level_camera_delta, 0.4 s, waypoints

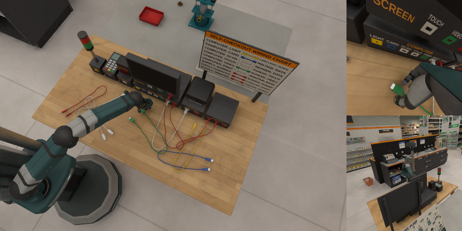R -184 1213 484, -34 92 -19, 76 39 51, 19, tips 15 23 124, 15 72 126, 6 43 74. Base. Camera 2088, 0 94 35, 100 0 0

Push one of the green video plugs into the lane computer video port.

R500468500500500500499t500500500i500499500m499501500 B500500500
